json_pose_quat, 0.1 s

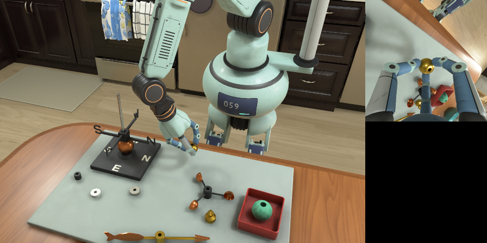R 347 -86 74, -25 38 -89, -2 92 40, 28, tips 0 -21 145, 20 10 146, -19 10 146. Base. Camera 1069 143 720, -76 -27 -59, -33 94 -1
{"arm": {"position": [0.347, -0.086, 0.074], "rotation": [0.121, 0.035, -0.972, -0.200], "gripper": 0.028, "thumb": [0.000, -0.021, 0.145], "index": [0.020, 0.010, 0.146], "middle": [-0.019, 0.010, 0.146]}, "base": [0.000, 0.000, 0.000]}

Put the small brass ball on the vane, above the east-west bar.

{"arm": {"position": [0.354, -0.111, 0.114], "rotation": [0.121, 0.013, -0.972, -0.201], "gripper": 0.012, "thumb": [0.000, -0.009, 0.139], "index": [0.001, 0.001, 0.136], "middle": [0.000, 0.001, 0.136]}}
